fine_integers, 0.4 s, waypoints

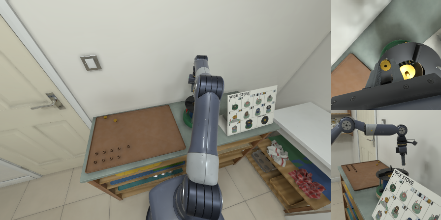R 652 -271 226, 7 -4 -100, -45 -89 1, 25. Base. Head -16 45. Camera 20 131 747, 68 -19 -71, -27 -96 0
65200,-27114,22603,30294,-7231,1215,2481,0,0,0,-2743,7904

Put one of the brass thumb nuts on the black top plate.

65167,-27079,20366,30295,-7232,1213,0,-9,-16,-1,-2739,7904
